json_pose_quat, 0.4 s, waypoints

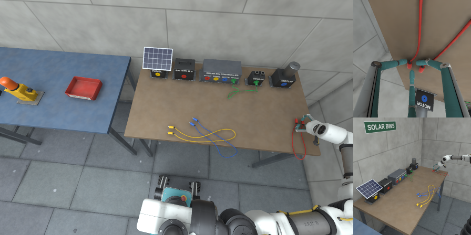R 661 -710 18, 55 -21 -81, 36 93 0, 31, tips 0 -23 200, 15 11 198, -20 11 199. Base. Camera 133 0 947, 42 8 -91, 18 -98 -1
{"arm": {"position": [0.661, -0.710, 0.018], "rotation": [0.304, 0.177, 0.934, -0.056], "gripper": 0.031, "thumb": [0.000, -0.023, 0.200], "index": [0.015, 0.011, 0.198], "middle": [-0.020, 0.011, 0.199]}, "base": [0.000, 0.000, 0.000]}

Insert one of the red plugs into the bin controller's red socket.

{"arm": {"position": [0.661, -0.710, 0.008], "rotation": [0.302, 0.177, 0.935, -0.056], "gripper": 0.022, "thumb": [0.000, -0.014, 0.200], "index": [0.012, 0.007, 0.200], "middle": [-0.014, 0.008, 0.199]}, "base": [0.000, 0.000, 0.001]}
